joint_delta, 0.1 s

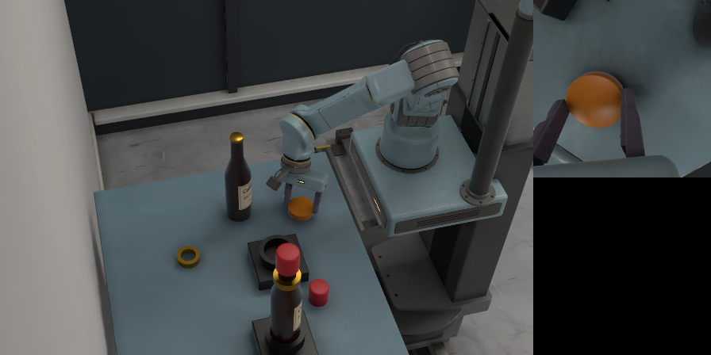R joints 107 -37 111 131 62 55 62, 434 181 38, 19 26 -95, 82 -58 0, 59. Torso joints 497. Base. Camera 799 1409 1506, -17 -66 -74, -97 24 0

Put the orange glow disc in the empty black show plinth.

R458520451465421526578490 B500500500
